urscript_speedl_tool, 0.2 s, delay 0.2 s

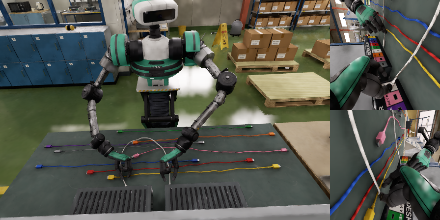R -222 782 527, 17 71 -68, 97 -1 23, 5, tips 14 33 124, 16 61 125, 6 44 74, -10 40 66, -21 39 59. L -6 730 477, 1 70 -71, 100 -1 1, 11, tips 16 -28 124, 15 -65 125, 7 -43 74, -10 -40 66, -21 -39 60. Base. Camera 795, -2 59 81, 100 3 0

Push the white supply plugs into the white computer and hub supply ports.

speedl(in_tool([0.000, 0.000, 0.000, 0.00, 0.00, 0.00]), a=5) # right
rq_move(255) # right
set_thumb([-0.001, 0.017, -0.001]) # right
set_index([0.002, -0.016, 0.001]) # right
set_middle([0.000, 0.000, 0.000]) # right
set_ring([0.000, 0.000, 0.000]) # right
set_little([0.000, 0.000, 0.000]) # right
speedl(in_tool([0.000, 0.000, 0.000, 0.00, 0.00, 0.00]), a=5) # left
rq_move(225) # left
set_thumb([0.000, 0.000, 0.000]) # left
set_index([0.000, 0.000, 0.000]) # left
set_middle([0.000, 0.000, 0.000]) # left
set_ring([0.000, 0.000, 0.000]) # left
set_little([0.000, 0.000, 0.000]) # left
set_base([0.000, 0.000, 0.00])
